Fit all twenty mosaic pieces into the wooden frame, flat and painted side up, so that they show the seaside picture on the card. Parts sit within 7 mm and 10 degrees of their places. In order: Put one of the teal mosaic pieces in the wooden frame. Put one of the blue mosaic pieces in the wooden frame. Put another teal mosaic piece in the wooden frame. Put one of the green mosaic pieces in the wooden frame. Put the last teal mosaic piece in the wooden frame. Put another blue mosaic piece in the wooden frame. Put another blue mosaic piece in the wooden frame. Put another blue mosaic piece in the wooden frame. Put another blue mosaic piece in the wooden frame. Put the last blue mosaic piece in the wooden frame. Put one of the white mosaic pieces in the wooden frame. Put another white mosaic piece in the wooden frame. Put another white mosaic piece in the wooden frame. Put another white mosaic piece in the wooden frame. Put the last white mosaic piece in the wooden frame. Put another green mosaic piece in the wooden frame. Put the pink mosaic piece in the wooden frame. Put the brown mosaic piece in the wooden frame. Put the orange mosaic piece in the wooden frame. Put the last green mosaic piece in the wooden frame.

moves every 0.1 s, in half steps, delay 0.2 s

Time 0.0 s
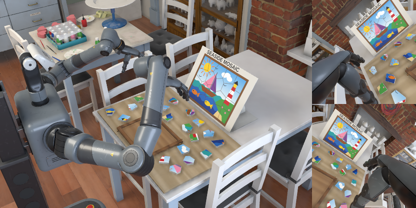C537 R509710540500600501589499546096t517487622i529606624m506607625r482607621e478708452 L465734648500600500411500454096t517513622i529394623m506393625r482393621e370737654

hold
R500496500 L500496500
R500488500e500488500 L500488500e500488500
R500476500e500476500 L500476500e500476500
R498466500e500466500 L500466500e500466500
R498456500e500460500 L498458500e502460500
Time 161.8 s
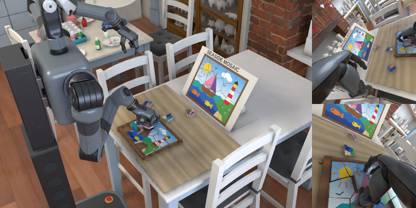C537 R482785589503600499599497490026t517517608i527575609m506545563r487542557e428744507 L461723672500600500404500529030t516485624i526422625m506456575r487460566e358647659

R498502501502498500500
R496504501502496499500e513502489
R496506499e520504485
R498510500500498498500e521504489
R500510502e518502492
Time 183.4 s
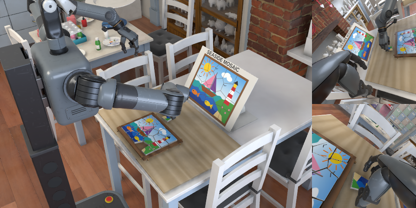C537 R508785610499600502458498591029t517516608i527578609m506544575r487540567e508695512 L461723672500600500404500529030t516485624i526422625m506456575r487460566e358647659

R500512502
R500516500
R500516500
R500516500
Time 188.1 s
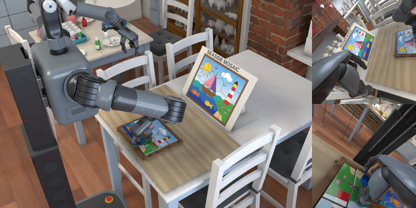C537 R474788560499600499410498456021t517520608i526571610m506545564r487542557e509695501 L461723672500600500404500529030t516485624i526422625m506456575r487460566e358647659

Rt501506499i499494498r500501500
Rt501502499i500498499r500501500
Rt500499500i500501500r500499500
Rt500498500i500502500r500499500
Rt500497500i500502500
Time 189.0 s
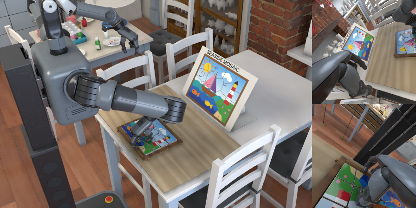C537 R474788560499600499410499456028t517516608i527575610m506544566r487541558e509695501 L461723672500600500404500529030t516485624i526422625m506456575r487460566e358647659

Rm500500505r500499505
hold
hold
hold
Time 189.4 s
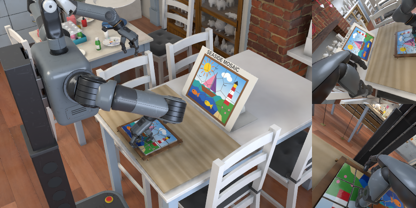C537 R474788560499600499410499456030t517515608i527578609m506543574r487540565e509695501 L461723672500600500404500529030t516485624i526422625m506456575r487460566e358647659

hold
R500498500
R500492500
R502486499500502500500
R510482494500508500500
R522478487500518500500
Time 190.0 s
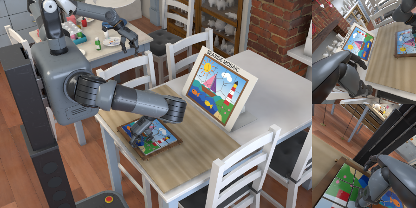C537 R474787560499600499410499456030t517515608i527578609m506543575r487540566e509694501 L461723672500600500404500529030t516485624i526422625m506456575r487460566e358647659

R541472477500534500500
R562466468500548500500e503460424
R579450458500560502500e496446408
R588436454500568500500e487436398
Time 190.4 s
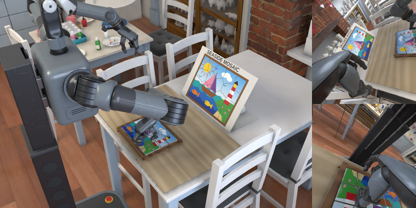C537 R481781556499600499403499474030t517515608i527578609m506543575r487540566e510691493 L461723672500600500404500529030t516485624i526422625m506456575r487460566e358647659

R591432451500572500500e476436399
R590436453500574500500e469442412
R592440453498574500500e465444419
R592444453498572500500e459450432
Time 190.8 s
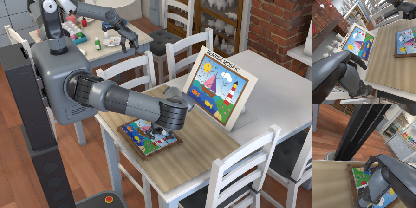C537 R500768546499600500403499526030t517515608i527578609m506543575r487540566e508678472 L461723672500600500404500529030t516485624i526422625m506456575r487460566e358647659

R593444451500572500500e461452443
R591444451500572500500
R591444451500572500500
R590444453500572500500
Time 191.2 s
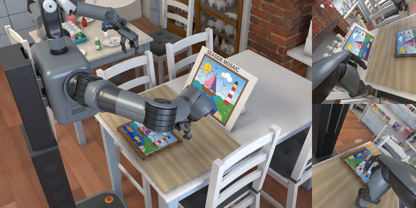C537 R520755536499600500431499573030t517515608i527578609m506543575r487540566e499666457 L461723672500600500404500529030t516485624i526422625m506456575r487460566e358647659

R590444453498572500500
R590444453498572500500
R583444459500564500500
R571440464500554498500
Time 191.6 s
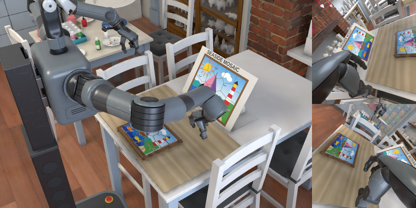C537 R540742525499600500480500598030t517515608i527578609m506543575r487540566e491658448 L461723672500600500404500529030t516485624i526422625m506456575r487460566e358647659

R550428474499540498500
R529422485498524500500
R512446495500510500500
hold
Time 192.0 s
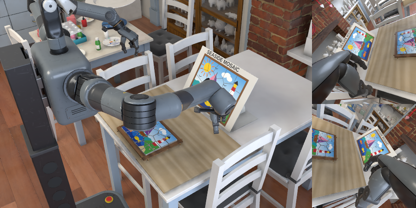C537 R553728518500600500517500599030t517515608i527578609m506543575r487540566e485653445 L461723672500600500404500529030t516485624i526422625m506456575r487460566e358647659

hold
hold
hold
R500500500
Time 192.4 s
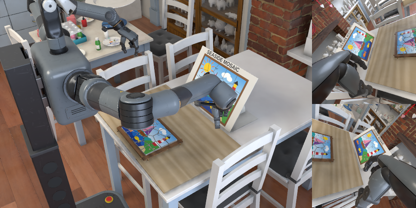C537 R554723518500600501519500598030t517515608i527578609m506543575r487540566e483651444 L461723672500600500404500529030t516485624i526422625m506456575r487460566e358647659

hold
hold
hold
hold
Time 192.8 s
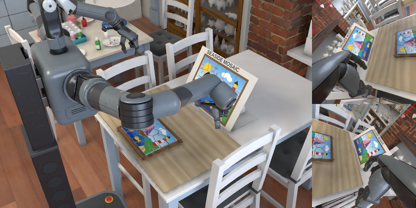C537 R554723518500600500519500598030t517515608i527578609m506543575r487540566e484651444 L461723672500600500404500529030t516485624i526422625m506456575r487460566e358647659

hold
hold
hold
hold
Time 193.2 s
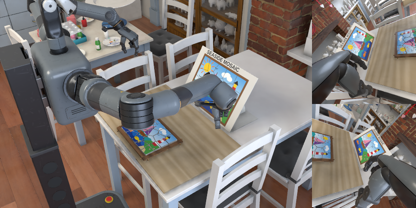C537 R554723518500600500519500598030t517515608i527578609m506543575r487540566e484651444 L461723672500600500404500529030t516485624i526422625m506456575r487460566e358647659

hold
hold
hold
hold
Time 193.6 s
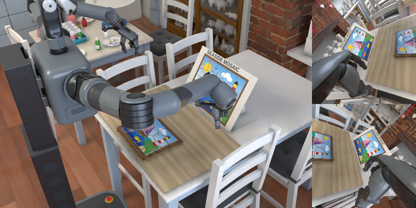C537 R554723518500600500519500598030t517515608i527578609m506543575r487540566e484651444 L461723672500600500404500529030t516485624i526422625m506456575r487460566e358647659

done
